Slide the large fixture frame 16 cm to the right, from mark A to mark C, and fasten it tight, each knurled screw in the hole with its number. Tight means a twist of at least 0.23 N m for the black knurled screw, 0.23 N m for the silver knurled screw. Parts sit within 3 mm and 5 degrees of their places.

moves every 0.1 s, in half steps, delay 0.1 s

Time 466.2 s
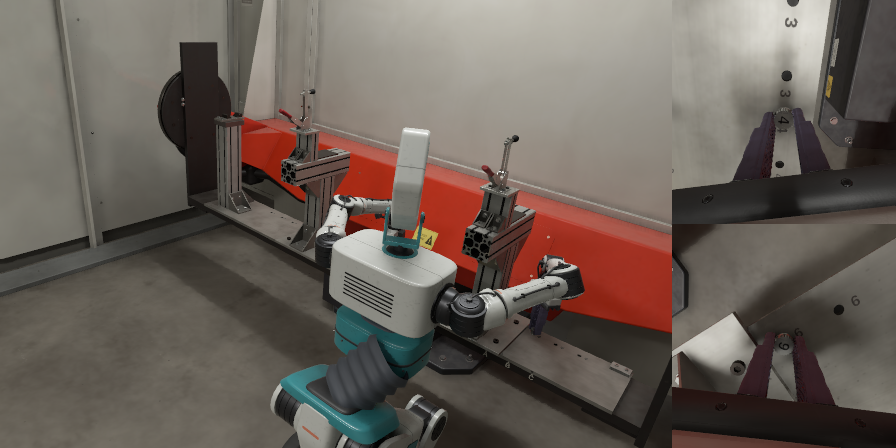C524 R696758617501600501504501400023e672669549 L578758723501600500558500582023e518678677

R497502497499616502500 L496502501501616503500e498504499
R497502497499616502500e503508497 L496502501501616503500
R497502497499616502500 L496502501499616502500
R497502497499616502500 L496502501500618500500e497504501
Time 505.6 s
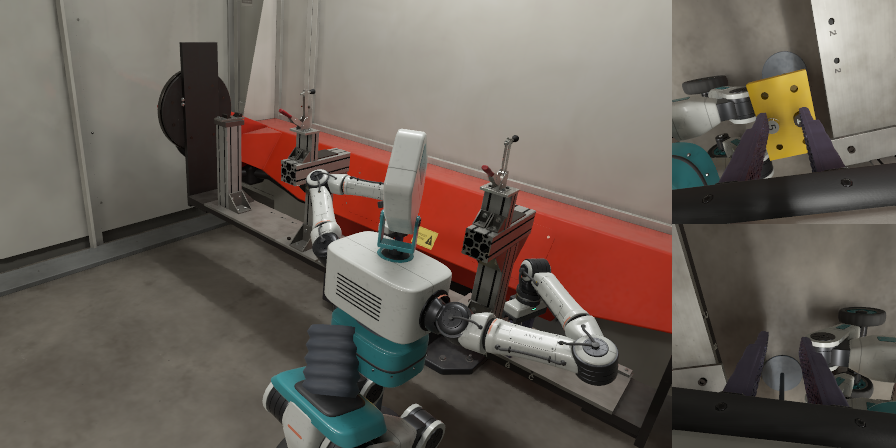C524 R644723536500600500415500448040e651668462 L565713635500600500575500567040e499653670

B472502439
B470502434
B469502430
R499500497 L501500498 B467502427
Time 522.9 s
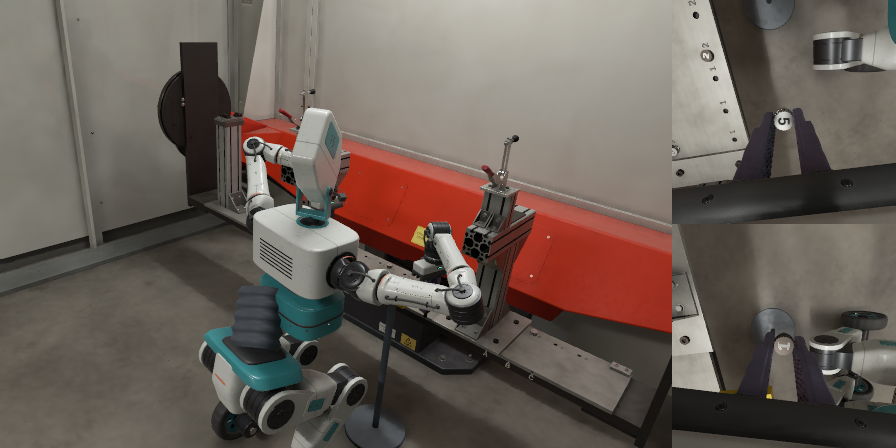C524 R590722582500600499415500448024e594667511 L506713681500600500431500427023e435637706

R499510475
R500502492500504500500
hold
hold
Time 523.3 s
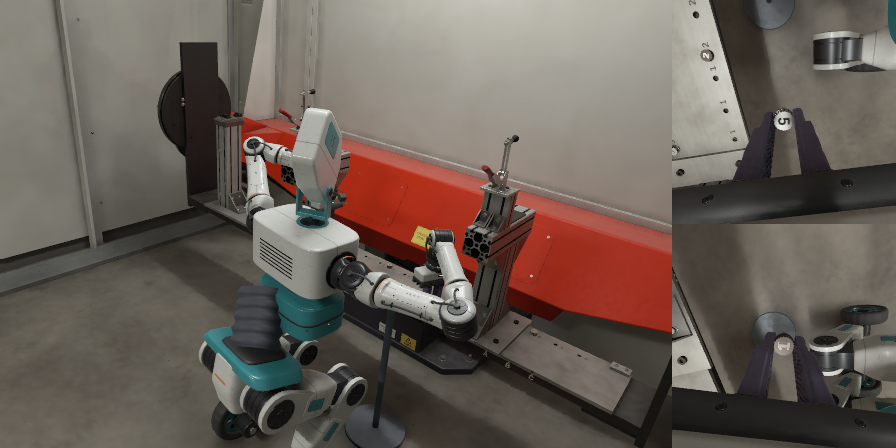C524 R590723577500600500410500456024e590674504 L506713681500600500431500427023e435637706

B499500500
B495500505
B488500514
B479500524
L498498499 B470499533
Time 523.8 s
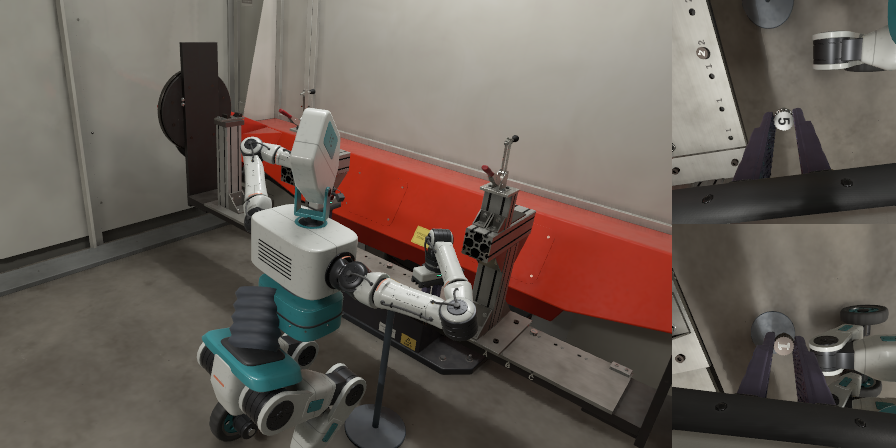C524 R588723578500600500411500454024e590674505 L502713680500600500433500426023e431637703

R499500502 B462498542
B455498551
B449498558
R500498500 L498500499 B444497564
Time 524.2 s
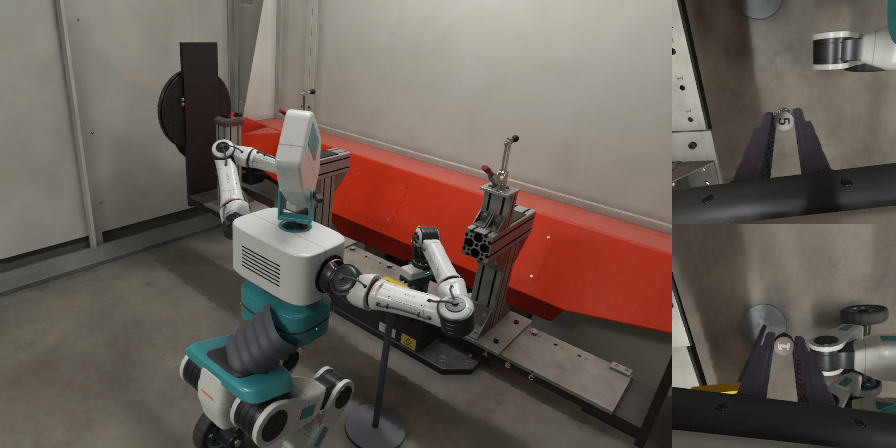C524 R578724580500600500418500443024e589674508 L479713670500600500443500418023e406637685

B440496569
B437495573
B434495576
R500500500 L500498500 B433495577
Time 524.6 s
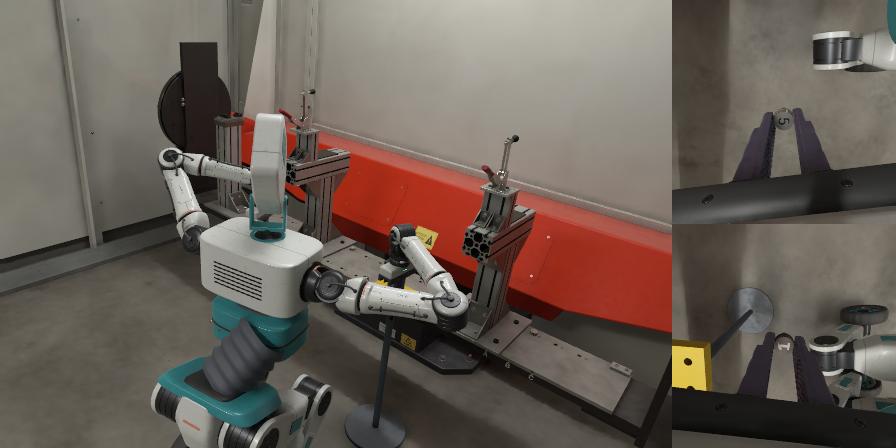C524 R560723581500600500432500427024e586674513 L444713648500600500461500408023e369637647

L498498499499498502500 B433495577
B434495576
B435496574
B439496570
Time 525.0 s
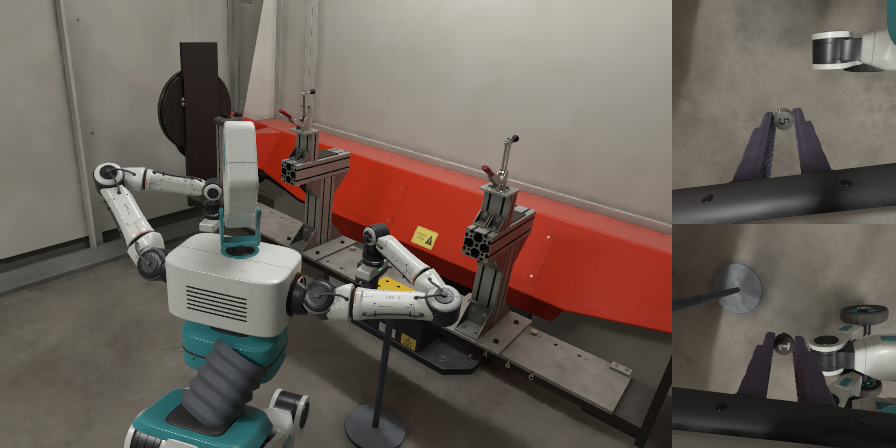C524 R540723577500600500451500413024e582674517 L412713615500600500485500401023e340637595

B443497565
L501500503 B449497559
B455498552
L502500501 B462498544
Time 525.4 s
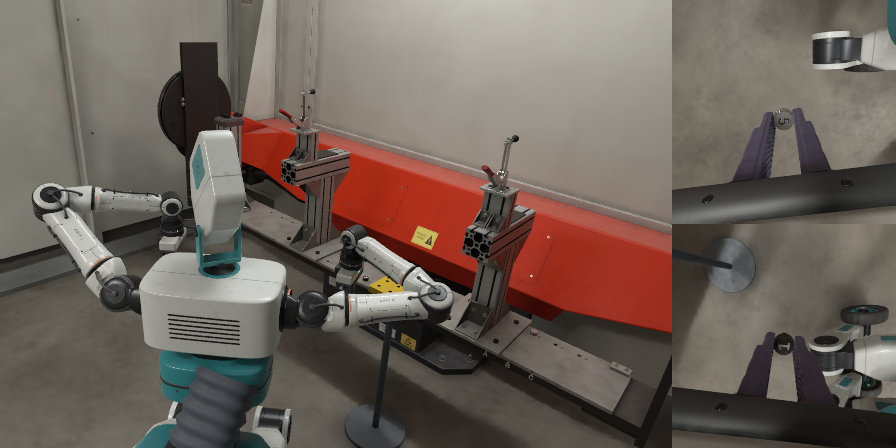C524 R524723570500600500470500405024e577674520 L391713581500600500506500400023e324637547

L502500501 B469499535
R502500501 L502500501500502500500 B477500526
B485500517
R503500499 L501500503 B494500508
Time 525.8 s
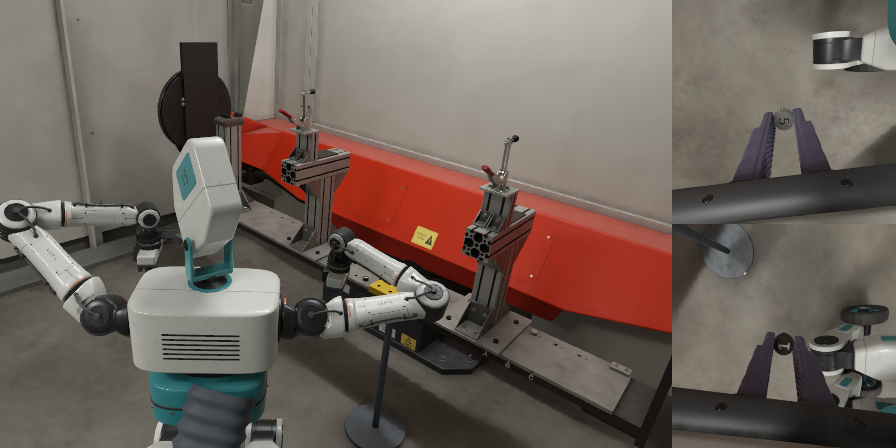C524 R516723565500600500481500402024e575674521 L383713560500600500517500401023e320637519

L501500503 B505500507
B516500516
R497500501 B526501530
R497500501 L498500499 B535502543
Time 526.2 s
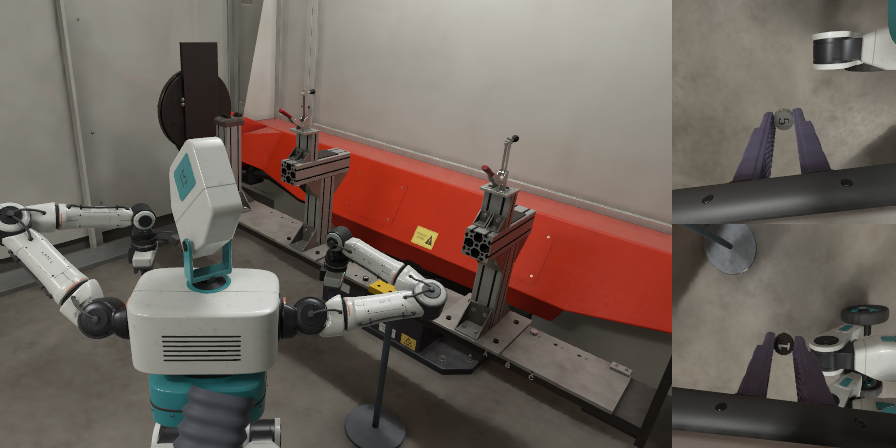C524 R514723569500600500485500401024e574675527 L380713560500600500520500402023e319637517

B544502553
R499500502 B552502561
B557503568
B560504572
